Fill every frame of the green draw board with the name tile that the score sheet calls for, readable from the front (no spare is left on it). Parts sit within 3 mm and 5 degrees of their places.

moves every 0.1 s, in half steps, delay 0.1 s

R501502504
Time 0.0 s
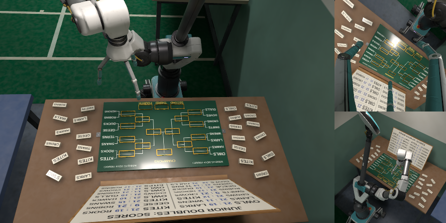C560 R471664378500600500599500514175t500404700i583548700m417548700e423622451

Rt500506500i495497500m505497500
R501504504t500512500i490494500m510494500
R501506504t500512500i490494500m510494500
Rt500511500i491495500m509495500
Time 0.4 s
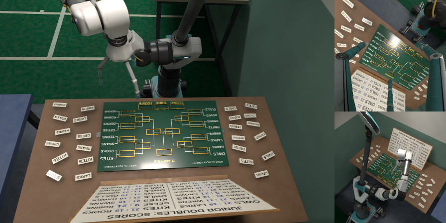C560 R471665379500600500599500514161t500413700i575543700m425543700e422622451

Rt500511500i490495500m510495500
R503500503t500511500i491495500m510495500
Rt500511500i491495500m509495500
Rt500511500i491494500m509494500
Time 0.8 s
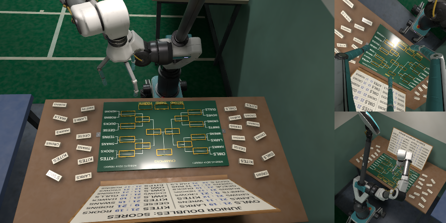C560 R471665379500600500599500514133t500428700i563537700m437537700e422622451

Rt500511500i491494500m509494500
Rt500511500i490494500m510494500
Rt500511500i490495500m510495500
R504502505t500511500i490495500m510494500
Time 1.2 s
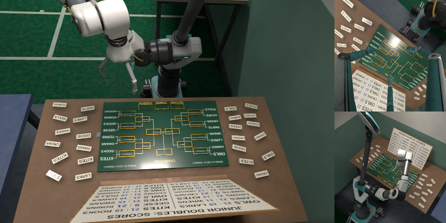C560 R471665379500600500599500514105t500442700i552529700m449529700e422622451

Rt500512500i490494500m510494500
Rt500512500i490494500m510494500
R502500506t500512500i490494500m510494500
Rt500512500i490494500m511494500
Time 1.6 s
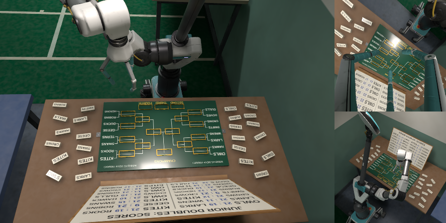C560 R471665379500600500599500514075t500458700i539522700m461522700e422622451

Rt500505500i489494500m511494500
Rt500506500i495497500m505497500
R501496504i495497500m504498500
R502484506498500501500t500507498i494496498m506496498e514476492
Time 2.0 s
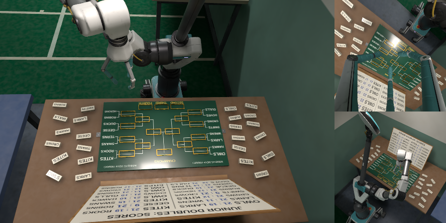C560 R471665379500600500599500514052t500468700i529516700m472516700e422622451

R501470508t500501500i498499500m501499500e521456505
R502454512e526434512
R502444512497500499500e527424509
R502434506e530418506
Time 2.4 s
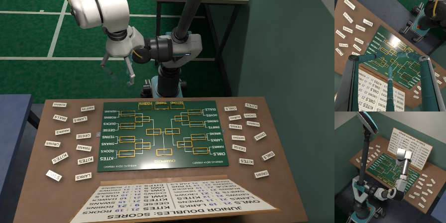C560 R471659380500600500599500514047t500470700i526515700m474515700e424617455

R501432504e530420501
R501440504e526424494
R501444504e522428491
R501448504e517432487
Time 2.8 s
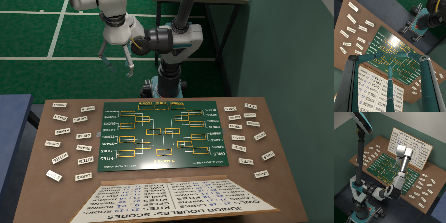C560 R471648381500600499599500514048t500470700i526515700m473515700e429604460

R501448504e513436482
R503448501e509440477
R503450501e508442476
R503450501e507444474
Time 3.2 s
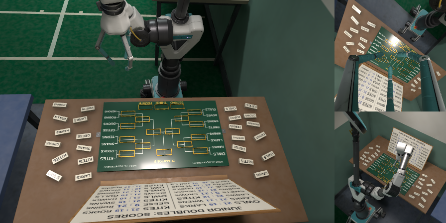C560 R471639381500600499599500514048t500470700i526515700m473515700e430593462

R503452501e505446474
R503450501e506446472
R503452501e506446472
R503450501e506446472
